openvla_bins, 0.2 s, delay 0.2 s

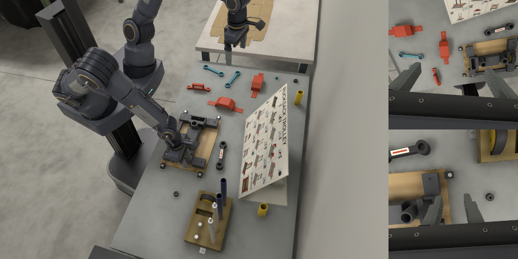R -29 130 1112, 29 61 74, -30 79 -54, 36. L 165 -300 1066, 9 59 80, -54 71 -46, 110. Base. Camera 1095, -10 -59 -80

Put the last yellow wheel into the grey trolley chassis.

145 158 113 127 128 128 83 128 128 128 128 128 128 255 128 128 128
